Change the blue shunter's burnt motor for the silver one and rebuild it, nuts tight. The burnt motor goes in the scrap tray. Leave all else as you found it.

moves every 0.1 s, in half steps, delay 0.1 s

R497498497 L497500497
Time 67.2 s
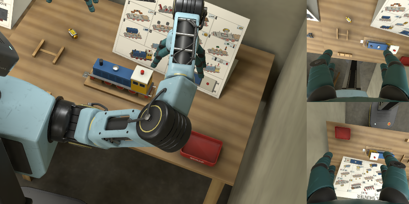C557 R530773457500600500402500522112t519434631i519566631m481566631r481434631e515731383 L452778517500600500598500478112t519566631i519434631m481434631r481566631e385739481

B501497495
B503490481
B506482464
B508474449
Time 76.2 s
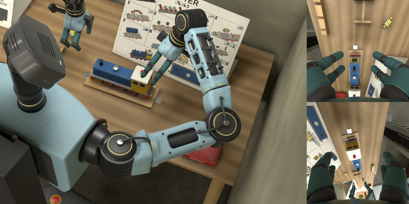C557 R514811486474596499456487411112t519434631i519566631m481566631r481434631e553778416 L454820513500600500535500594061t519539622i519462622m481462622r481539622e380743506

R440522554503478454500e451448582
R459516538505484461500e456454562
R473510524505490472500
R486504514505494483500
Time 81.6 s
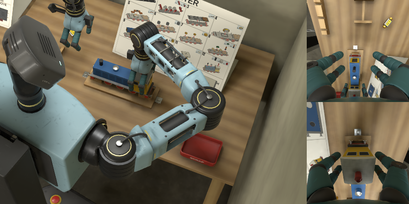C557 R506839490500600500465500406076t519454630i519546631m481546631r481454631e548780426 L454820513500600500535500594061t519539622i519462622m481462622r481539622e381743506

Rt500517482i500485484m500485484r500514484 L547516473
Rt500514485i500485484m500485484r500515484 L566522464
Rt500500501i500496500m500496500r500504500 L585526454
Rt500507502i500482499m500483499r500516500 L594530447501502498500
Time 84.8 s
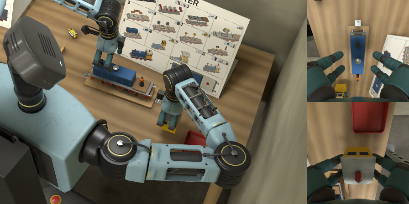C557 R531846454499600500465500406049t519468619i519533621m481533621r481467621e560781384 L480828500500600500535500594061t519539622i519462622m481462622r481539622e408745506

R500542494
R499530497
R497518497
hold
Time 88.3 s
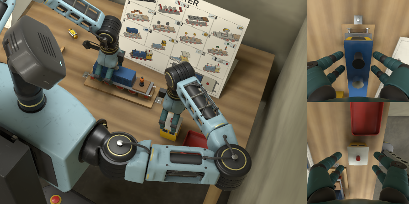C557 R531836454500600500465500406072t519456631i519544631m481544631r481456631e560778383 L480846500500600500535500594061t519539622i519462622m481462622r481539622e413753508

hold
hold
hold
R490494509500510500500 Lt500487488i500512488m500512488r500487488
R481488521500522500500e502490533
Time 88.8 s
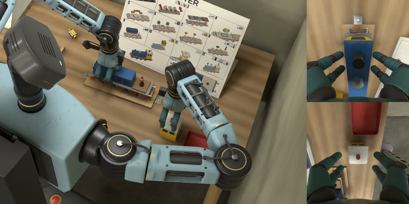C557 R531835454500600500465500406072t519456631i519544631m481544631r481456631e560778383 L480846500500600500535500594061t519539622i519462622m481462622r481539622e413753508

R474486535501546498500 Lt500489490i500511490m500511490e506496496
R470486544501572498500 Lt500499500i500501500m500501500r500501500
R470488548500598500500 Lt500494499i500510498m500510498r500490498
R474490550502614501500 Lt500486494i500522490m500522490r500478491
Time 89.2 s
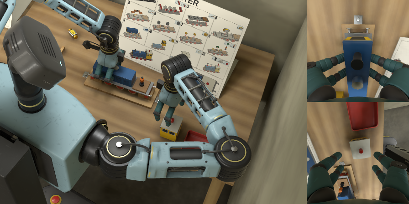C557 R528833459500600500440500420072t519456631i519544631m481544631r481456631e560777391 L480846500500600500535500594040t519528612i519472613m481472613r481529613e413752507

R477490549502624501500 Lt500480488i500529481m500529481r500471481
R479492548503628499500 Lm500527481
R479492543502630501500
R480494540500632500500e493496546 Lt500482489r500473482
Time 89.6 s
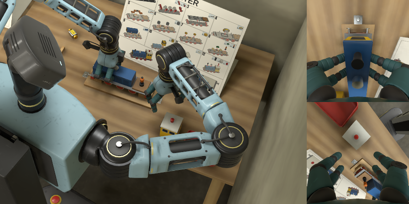C557 R524832467500600500403500476072t519456631i519544631m481544631r481456631e559777400 L480846500500600500535500594035t519525611i519474613m481474613r481526613e414752507

R480492535500632500500
R479492532500632500500 L498496499
R478492530503630499500 L498484499
R476494527503630499500 L498470499
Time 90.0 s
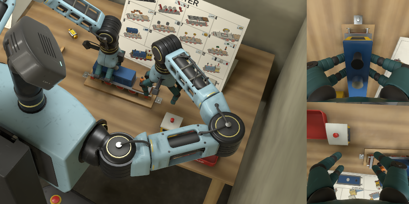C557 R521831473500600499412500548072t519456631i519544631m481544631r481456631e557777407 L480846500500600500535500594035t519525611i519474613m481474613r481526613e413752507

R472494521503630499500e489498532 L498456499
R470494521502630501500e490496531 L496448499
R467494519502630501500e489494532 L491442494
R463496518502630501500e487498534 L482444486
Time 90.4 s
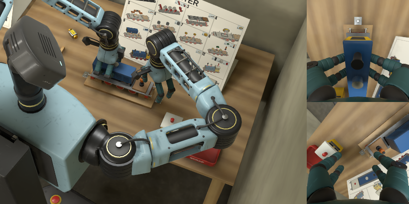C557 R518830477500600500458500591072t519456631i519544631m481544631r481456631e556776411 L480840500500600500535500594035t519525611i519474613m481474613r481526613e412750507

R459496516502632501500e484498535 L455462467
R457496517502632501500e484500537 L428486448
R451496520502632501500e482500540 L409514432
R449496521500630500500e479500543 L398536426
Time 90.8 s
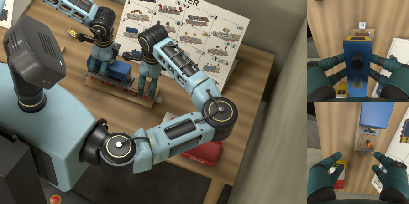C557 R511830480500600500539500592072t519456631i519544631m481544631r481456631e553776418 L472834494501600501535499594035t519525611i519474613m481474613r481526613e403743506

R446498524500628500500e475500546 L399556424
R447498526502624501500e473500547 L405572430
R448500529502608501500 L424584442e509522510
R452500529502588501500 L442586456e513548522
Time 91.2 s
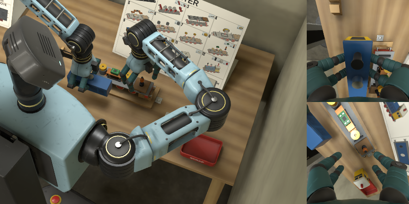C557 R503830484500600500586500551072t519456631i519544631m481544631r481456631e550776423 L458842484501600501535499594035t519525611i519474613m481474613r481526613e400742506

R459504527502560501500 L464578471e512564529
R467506524500538500500 L481564484e506568528
R479504515500520500500 L492546493e502560522
L497532497e498546516
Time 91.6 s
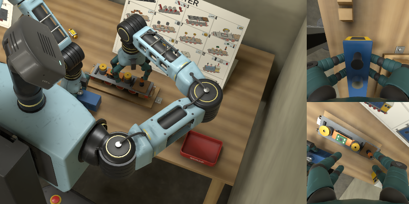C557 R496830489500600500599500512072t519456631i519544631m481544631r481456631e544776431 L451856479500600500535500594035t519525611i519474613m481474613r481526613e402753511

R496500500 L499518497e498530510
Le498516506
hold
hold
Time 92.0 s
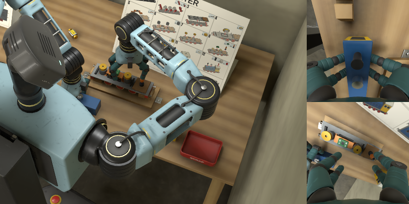C557 R495831490500600500600500509072t519456631i519544631m481544631r481456631e544776431 L451859479500600500535500594035t519525611i519474613m481474613r481526613e402756512

hold
hold
hold
R501500496
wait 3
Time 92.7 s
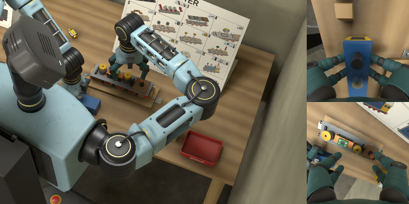C557 R495831490500600500600500509072t519456631i519544631m481544631r481456631e544776431 L451859479500600500535500594035t519525611i519474613m481474613r481526613e401756512

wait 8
Rt500519500i500483500m500483500r500514500
Rt500522500m500487502
Ri500484500m500480498
Ri500489500m500481497
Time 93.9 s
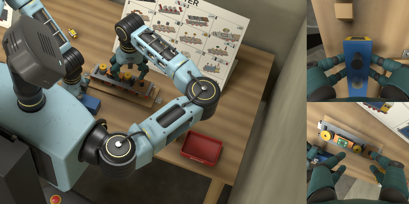C557 R495831490500600500600500509042t519473631i519531631m481533632r481467631e544776431 L451859479500600500535500594035t519525611i519474613m481474613r481526613e402756512

Rm500481496 Lt500483490i500527480r500474483
Rm500482494
Rm500482493
Rm500483492
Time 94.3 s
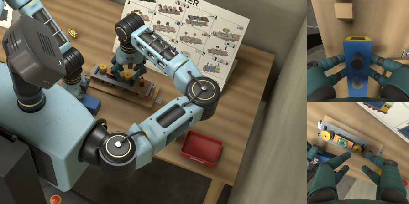C557 R495831490500600500600500509029t519477631i519523631m481511627r481470631e544776431 L451859479500600500535500594035t519525611i519474613m481474613r481526613e402756512

Rm500484491
Rm500485489
Rm500486488
Rm500487488
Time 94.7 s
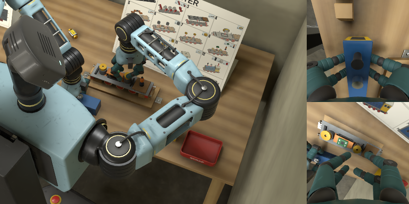C557 R495831490500600500600500509029t519477631i519523631m481493616r481470631e544776431 L451859479500600500535500594035t519525611i519474613m481474613r481526613e402756512

Rm500489488
Rm500492489
Rm500495491r500511501
Rm500498492r500519495
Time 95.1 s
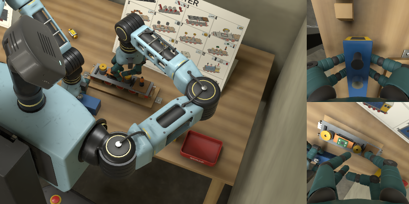C557 R495831490500600500600500509029t519477631i519523631m481481604r481470631e544776431 L451859479500600500535500594035t519525611i519474613m481474613r481526613e402756512

Rm500499493r500519495
Rm500499493r500518494
Rm500498492r500518493
Rm500498491r500517492
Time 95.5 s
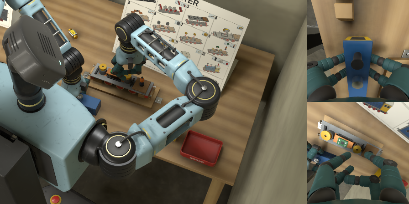C557 R495831490500600500600500509029t519477631i519523631m481480596r481484629e544776431 L451859479500600500535500594035t519525611i519474613m481474613r481526613e402756512

Rm500498491r500517492
Rm500499493r500517491
Rr500516490
Rr500515489
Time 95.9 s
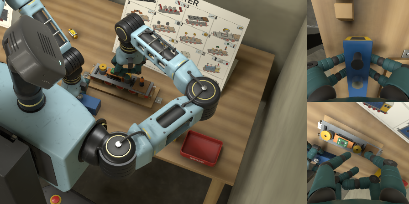C557 R495831490500600500600500509029t519477631i519523631m481480585r481499622e544776431 L451859479500600500535500594035t519525611i519474613m481474613r481526613e402756512

Rr500514488
Rr500513488
Rr500513487
Rr500512487
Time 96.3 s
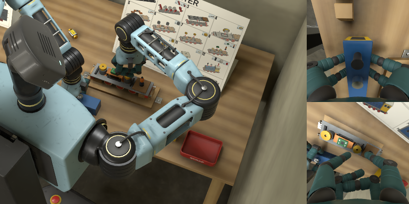C557 R495831490500600500600500509029t519477631i519523631m481481583r481509613e544776431 L451859479500600500535500594035t519525611i519474613m481474613r481526613e402756512

Rr500511487 L501500498t500487493i500522486m500522486r500479489
R498508499r500511487 Lt500495498i500508496m500508496r500492497
R496520499r500510487 Lt500501501i500498502m500498502r500502502
R496534499r500510487 L499500497t500502502i500495504m500495504r500505504
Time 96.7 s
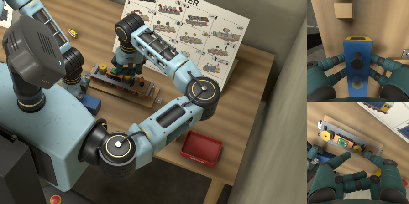C557 R495831490500600500600500509029t519477631i519523631m481482582r481512609e544776431 L451859479500600500535500594036t519526611i519474613m481474613r481526613e402756512

R496540499503498499500r500510487 Lt500505504i500493506m500493506r500507506
R498538499r500510487 Lm500494505
R499532497r500510487 L499498497t500505505i500498502m500498502r500502502
R499520497 L499488497t500504503i500499500m500499500r500501500
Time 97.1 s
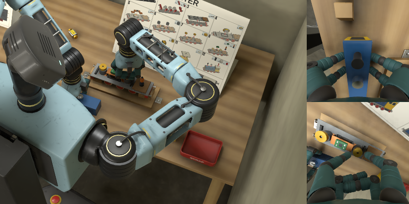C557 R495838490501600500599499510029t519477631i519523631m481481582r481512607e544780431 L451859479500600500535500594048t519531616i519467618m481467619r481533619e402756512

Rr500509487 L499478497i500499499m500499499r500501499
L498466499t500502500r500502499
Rr500509487 L498458499
Rr500509486 L500454500i500499500m500499500
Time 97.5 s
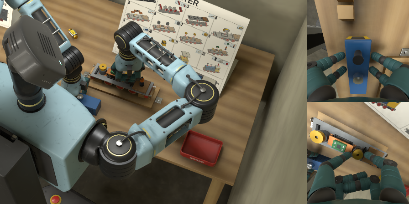C557 R495840490500600501599499510029t519477631i519523631m481481582r481512606e544780431 L451855479500600500535500594052t519535618i519466618m481466618r481534618e399754511

L499454497m500499500
L501460498
L499468497
L499480497
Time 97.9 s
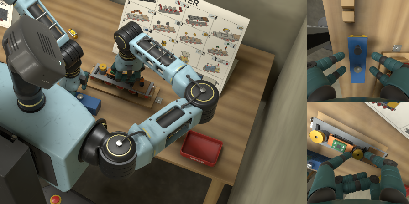C557 R495840490500600501599499510029t519477631i519523631m481481581r481512605e544780431 L451848479500600500535500594054t519535618i519465618m481465618r481535618e396751511

Rr500509486
hold
hold
Rt500506500i500493500
Ri500491500
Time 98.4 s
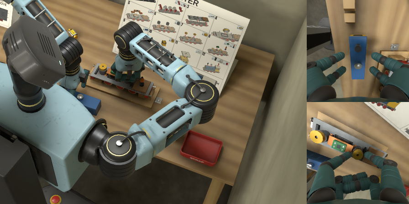C557 R495840490500600501599499510029t519478631i519522631m481481581r481512605e544780431 L451847478500600500535500594054t519535618i519465618m481465618r481535618e396750510

hold
Rt500503500i500494499
Rt500504500i500491498
Rt500506499i500488497
Rt500507499i500485496
Rt500508498i500484495
Rt500509497i500483494
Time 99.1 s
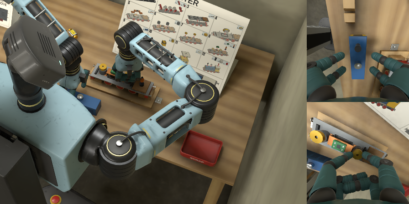C557 R495839490501600501599499510018t519482632i519516632m481481581r481512605e544780431 L451847478500600500535500594054t519535618i519465618m481465618r481535618e396750511

Rt500510496i500482492
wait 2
R504500500500466500500
R510500502500430500500
R515500506499392502500
R515500510500370500500e499492502
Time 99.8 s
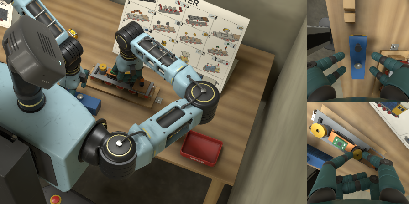C557 R496839490500600501592500540018t519482631i519516632m481481581r481512605e544780430 L451847478500600500535500594054t519535618i519465618m481465618r481535618e396750510

R516498515500358500500
R512498518500354500500
R507500520498352499500
R504500523500350500500t500502499i500496498
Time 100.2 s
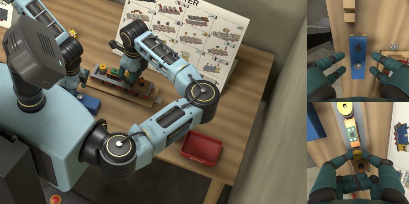C557 R499839493499600500536500593018t519482631i519516632m481481581r481512605e544780431 L451847478500600500535500594054t519535618i519465618m481465618r481535618e396750510

R498500523500350500500t500503499i500494498e484496519
R494500521500350500500t500505499i500493498e485494518
R488498519501350498500t500507498i500490497e485492518
R485498518503350499500t500509497i500488496e482496519 Le505496498
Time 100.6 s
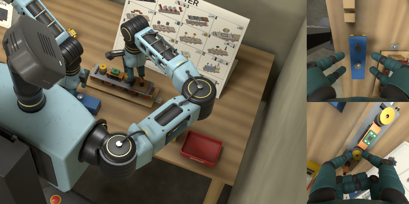C557 R498839497500600499454500589019t519481632i519516632m481481581r481512605e542779434 L451847478500600500535500594054t519535618i519465618m481465618r481535618e396750510

R482498514502350501500t500511497i500486496e482502519
R479500509500350500500e486500514
R477500504500350500500e486500514
R476500501500352500500t500502499i500496498e486500514
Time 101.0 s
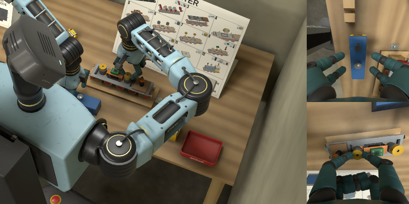C557 R495839499500600500403500525018t519482631i519517632m481481581r481512605e539779436 L451847478500600500535500594054t519535618i519465618m481465618r481535618e396750510

R475500497500352500500t500503499i500493497e490500509
R476500491502352501500t500504498i500491495e493496508
R480500486502350501500t499506498i500489495
R481500482502350501500t499508497i500487494 L501498498
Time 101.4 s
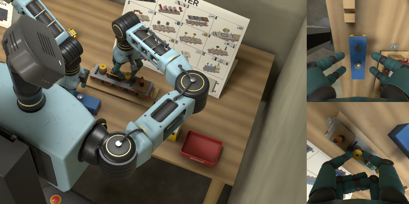C557 R492839498500600500416500445019t519481631i519516631m481481581r481512605e538778437 L451847478500600500535500594054t519535618i519465618m481465618r481535618e396750510

R486498480500350500500t499510497i500485494
R490498477500350500500
R494498476500350500500e507496494
R499498476500352500500t501502500i500497500e510492491
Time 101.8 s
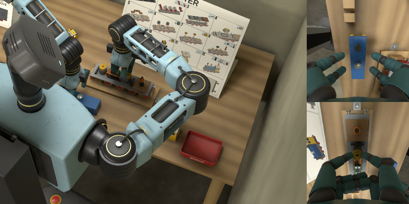C557 R490839495500600500485500401018t518482631i519516631m481481581r481512605e539778436 L451847478500600500535500594054t519535618i519465618m481465618r481535618e396749510

R502498477500362500500t502503500i500495500
R505500481500380500500t502504500i500492500
R505500487500418500500t502506499i500489499
R503500493500454500500t500508498i500487497
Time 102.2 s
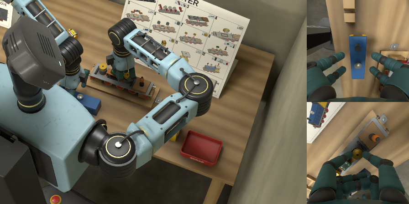C557 R490839492500600500547500412019t520482632i519517633m481481581r481512605e540778435 L451847478500600500535500594054t519535618i519465618m481465618r481535618e396750510

Rt499509497i500484495
hold
hold
hold
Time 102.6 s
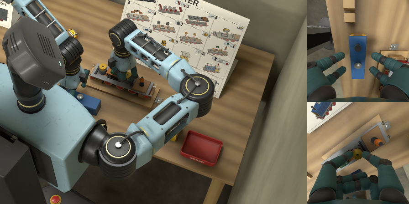C557 R491839491500600500559500419018t519482632i519517633m481481581r481512605e541778434 L451847478500600500535500594054t519535618i519465618m481465618r481535618e396750510

Rt500490499i500508500
Rt500485499i500512500
Rt500481498
Rt500495500i500506499
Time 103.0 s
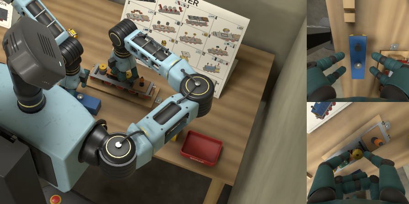C557 R491839492500600500558500419040t519469631i519525633m481481581r481512605e541778434 L451847478500600500535500594054t519535618i519465618m481465618r481535618e396750510

Rt500506500i500499498
Rt500511501i500496499
Ri500496499
Rt499504500
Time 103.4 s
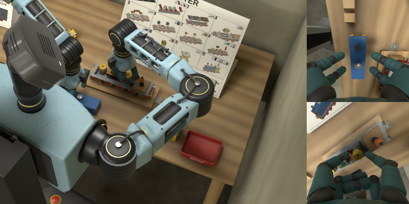C557 R491839491500600500558500419032t519476631i519524632m481481581r481512605e541778434 L451847478500600500535500594054t519535618i519465618m481465618r481535618e396750510

hold
hold
R497496503500536500500
R494494509500572500500
R494492515500608500500e489496511
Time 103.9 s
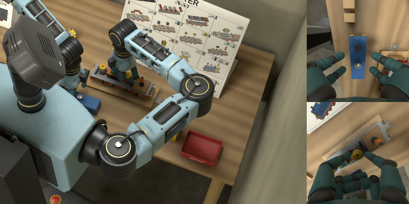C557 R491839492500600500555500417029t518477631i519523632m481481581r481512605e541778434 L451847478500600500535500594054t519535618i519465618m481465618r481535618e396750510

R497490518500630500500e489494511
R500490522500642500500e489492511
R505490521500648500500
R507492520501648498500
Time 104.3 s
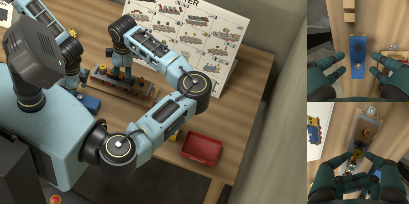C557 R490838495500600500482500402029t518477631i519523632m481481581r481512605e539777437 L451847478500600500535500594054t519535618i519465618m481465618r481535618e396750510

R512496518501650498500
R516498513500648500500
R520498510502648501500e503500497
R522498504500648500500e503498497
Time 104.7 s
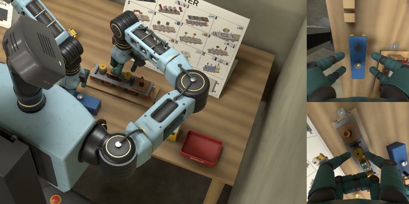C557 R492837498500600500415500448029t518477631i519523632m481481581r481512605e538778437 L451847478500600500535500594054t519535618i519465618m481465618r481535618e396750510

R523500501500650500500e507496494
R523500496500650500500e511500489
R521500491500650500500e514500486
R518498488500650500500
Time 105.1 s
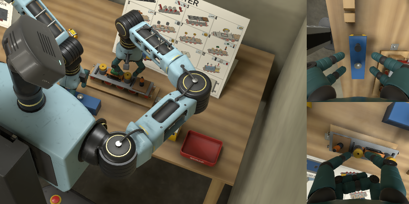C557 R496837499500600500404500528029t518477631i519523632m481481581r481512605e540777435 L451847478500600500535500594054t519535618i519465618m481465618r481535618e396750510

R517498483500650500500
R512498479500648500500
R509498478500648500500e515498482
R505500476500650500500
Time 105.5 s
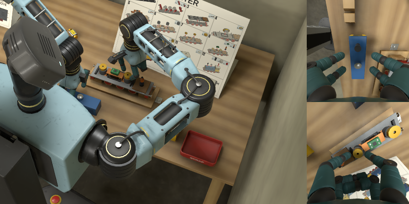C557 R498837496500600500457500590029t518477631i519523632m481481581r481512605e542778433 L451847478500600500535500594054t519535618i519465618m481465618r481535618e396750510

R501500477500650500500
R494502476500650500500
R490504477500650500500e508502490
R485506479500648500500e504500495
